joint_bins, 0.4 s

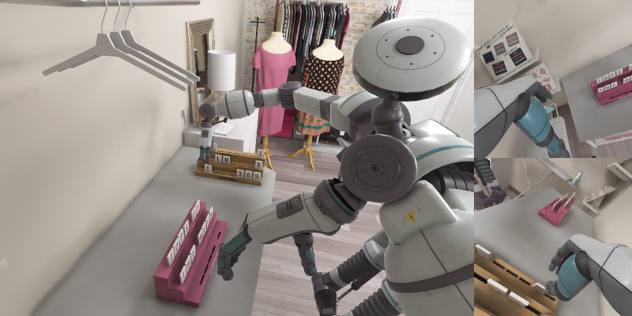R joints 102 69 -94 68 124 -72 -92, 677 -598 133, -2 -11 -99, 15 98 -11, 24, tips 21 35 153, 30 80 154, 5 79 154. L joints 33 79 30 140 84 -98 44, 459 380 496, -1 -1 -100, -100 1 1, 119, tips 21 14 152, 30 -130 154, 6 -130 154. Torso joints 459. Base. Camera 529 699 894, -1 -87 -50, -100 -2 5

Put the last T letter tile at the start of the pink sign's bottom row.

120 126 130 120 130 134 125 52 128 128 128 128 128 128 128 128 128 128 128 128 128 128 128 128 255 128 128 128 128 128 128 128 128 128 128 128 128 128
